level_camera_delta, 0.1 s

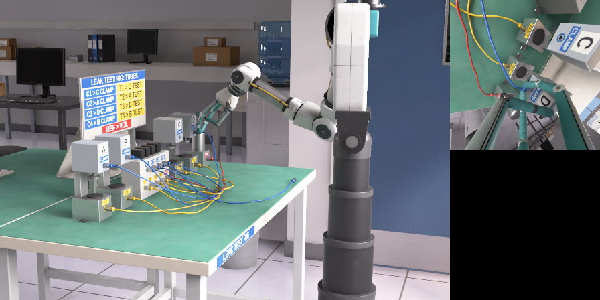R -91 396 2522, -59 75 28, -68 -66 32, 35, tips 0 53 154, 8 -3 198, -10 0 198. Base. Camera 562, 0 18 98, 100 0 0

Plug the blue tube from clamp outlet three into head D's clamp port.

R488499504500500501503t500500500i478503492m522500492 B500500500
